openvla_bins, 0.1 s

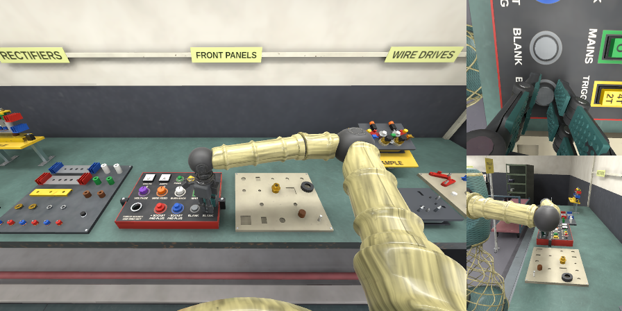R -99 198 724, 0 79 61, 26 -59 76, 21. Base. Head -12 38. Camera 1474, 0 -79 -61

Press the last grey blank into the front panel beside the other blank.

128 131 130 128 128 128 2 128 128 128 128 128
